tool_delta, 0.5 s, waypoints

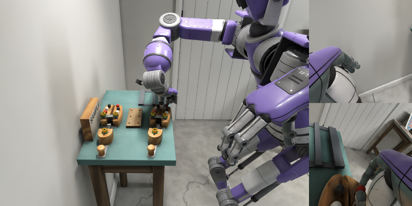R 59 531 830, 4 100 5, 61 -6 79, 3, tips 18 34 106, 19 59 108, 7 45 64, -10 43 57. L 172 241 266, 0 100 0, 99 0 17, 96, tips 15 12 123, 21 -106 124, 4 -106 125, -13 -107 122. Base. Camera 573, 0 52 85, 100 0 0

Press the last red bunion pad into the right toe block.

R500499506500500500497t503521488i504479486m500500499r500501500 L500500500 B500500500
